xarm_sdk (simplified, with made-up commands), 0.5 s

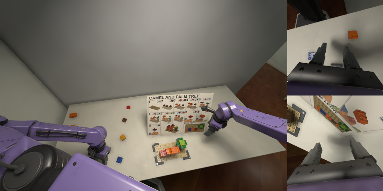R 540 -250 881, 0 0 -100, 97 -25 0, 80. L 145 291 838, -38 -4 -92, -9 100 -1, 49. Base. Camera 123 28 1537, 61 23 -76, 35 -93 0
right.set_servo_cartesian([539.9, -249.8, 881.2, -179.8, 0.2, 75.5])
right.set_gripper_position(724)
left.set_servo_cartesian([144.6, 290.9, 837.6, -179.4, -22.6, -175.3])
left.set_gripper_position(439)
base.move(0.0, 0.0, 0.0)

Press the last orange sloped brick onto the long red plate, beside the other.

right.set_servo_cartesian([539.9, -250.2, 881.1, -179.8, 0.2, 75.5])
left.set_servo_cartesian([80.1, 344.7, 806.5, -179.9, -29.8, -161.8])
